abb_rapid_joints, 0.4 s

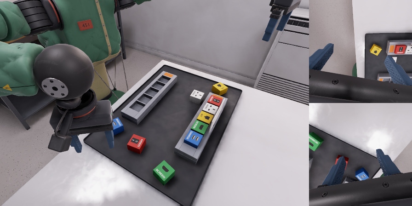R joints 116 57 -110 104 103 -88 79, 759 -356 159, -1 0 -100, -56 -83 1, 66. L joints 114 45 -101 84 106 -97 39, 868 313 268, 0 0 -100, 0 -100 0, 110. Torso joints 445. Camera 1040 -421 538, -52 49 -70, 69 72 -1
T_ROB_R: MoveAbsJ [115.6,57.0,-110.4,104.0,103.2,-88.1,78.7], vmax, fine, tool0;
T_ROB_R: g_MoveTo 65.7;
T_ROB_L: MoveAbsJ [113.6,44.5,-101.4,84.1,105.7,-96.9,38.9], vmax, fine, tool0;
T_ROB_L: g_MoveTo 110.0;
Set_torso [444.8];

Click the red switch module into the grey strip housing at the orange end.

T_ROB_R: MoveAbsJ [111.1,49.4,-113.3,108.0,100.8,-79.0,117.4], vmax, fine, tool0;
T_ROB_L: MoveAbsJ [113.6,44.6,-101.4,84.2,105.7,-96.8,38.9], vmax, fine, tool0;
Set_torso [445.7];
